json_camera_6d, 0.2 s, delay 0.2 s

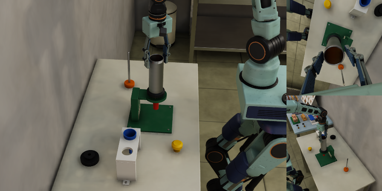R 50 -138 1536, 0 79 61, -88 29 -37, 68. Base. Camera 1133, 0 -79 -61
{"arm": {"position": [0.050, -0.138, 1.536], "rotation": [0.469, 0.543, -0.696, -0.883, 0.286, -0.372], "gripper": 0.068}, "base": [0.000, 0.000, 0.000]}

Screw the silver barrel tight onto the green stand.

{"arm": {"position": [0.051, -0.138, 1.536], "rotation": [0.029, 0.615, -0.788, -1.000, 0.017, -0.023], "gripper": 0.051}, "base": [0.000, 0.000, 0.000]}
